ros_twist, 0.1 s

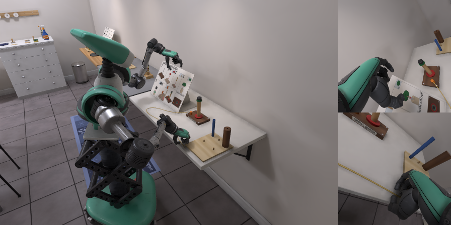R 426 -101 -1, 0 0 -100, 97 25 0, 7, tips 18 32 106, 18 63 108, 6 43 74, -10 40 66, -21 39 59. L 442 303 331, 31 -8 -95, -86 40 -31, 43, tips 15 -7 120, 15 -87 121, 6 -43 75, -10 -40 66, -21 -39 60. Base. Camera 299 -1115 840, 5 85 -52, 100 -8 -4

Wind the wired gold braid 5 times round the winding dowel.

right_twist: {linear: {x: -0.001, y: -0.004, z: -0.018}, angular: {x: 0.00, y: 0.00, z: 0.00}}
right_gripper: {position: 0.007}
right_thumb: {thumb_x: 0.000, thumb_y: 0.000, thumb_z: 0.000}
right_index: {index_x: 0.000, index_y: 0.000, index_z: 0.000}
right_middle: {middle_x: 0.000, middle_y: 0.000, middle_z: 0.000}
right_ring: {ring_x: 0.000, ring_y: 0.000, ring_z: 0.000}
right_little: {little_x: 0.000, little_y: 0.000, little_z: 0.000}
left_twist: {linear: {x: 0.000, y: 0.000, z: 0.000}, angular: {x: 0.00, y: 0.00, z: 0.00}}
left_gripper: {position: 0.044}
left_thumb: {thumb_x: 0.000, thumb_y: 0.000, thumb_z: 0.000}
left_index: {index_x: 0.000, index_y: 0.000, index_z: 0.000}
left_middle: {middle_x: 0.000, middle_y: 0.000, middle_z: 0.000}
left_ring: {ring_x: 0.000, ring_y: 0.000, ring_z: 0.000}
left_little: {little_x: 0.000, little_y: 0.000, little_z: 0.000}
cmd_vel: {linear: {x: 0.000, y: 0.000}, angular: {z: 0.00}}
